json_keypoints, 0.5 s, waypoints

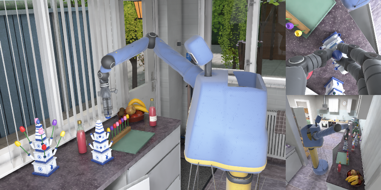R 724 -100 1262, -6 8 -100, -50 86 10, 5, tips 0 -12 176, 15 17 179, -15 15 179. Base. Camera -47 1626 1950, 27 -92 -29, -96 -27 -5
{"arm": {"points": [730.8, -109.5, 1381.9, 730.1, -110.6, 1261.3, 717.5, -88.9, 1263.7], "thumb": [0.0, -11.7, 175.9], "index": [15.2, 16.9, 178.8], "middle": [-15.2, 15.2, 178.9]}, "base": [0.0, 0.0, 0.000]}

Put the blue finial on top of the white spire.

{"arm": {"points": [767.7, -48.5, 1401.0, 766.5, -46.8, 1280.6, 758.1, -28.8, 1282.6], "thumb": [0.0, 0.6, 170.6], "index": [15.2, 3.8, 173.6], "middle": [-15.2, 3.0, 174.2]}, "base": [-0.1, 0.1, 0.000]}
